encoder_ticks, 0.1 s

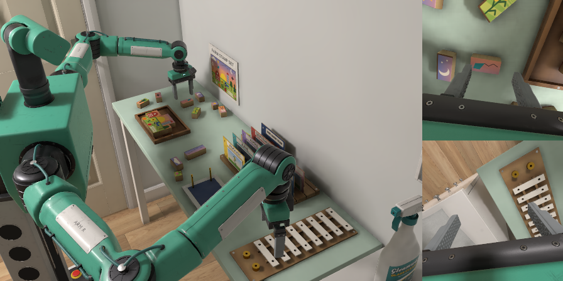R joints 90 60 -78 94 -89 102 -146, 601 -399 220, 0 0 -100, 0 100 0, 110. L joints 82 87 -92 91 90 -80 114, 479 641 65, 0 0 -100, -94 -33 0, 65. Torso joints 565. Base. Camera 393 -1112 1004, 9 82 -57, 99 -15 -6
3073,2729,1166,3118,1034,3214,389,110,2986,3039,997,3086,3067,1140,3341,65,565,0,0,2048

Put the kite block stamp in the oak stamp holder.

3073,2730,1166,3119,1035,3214,390,110,2977,3020,995,3054,3067,1156,3333,65,565,0,0,2048
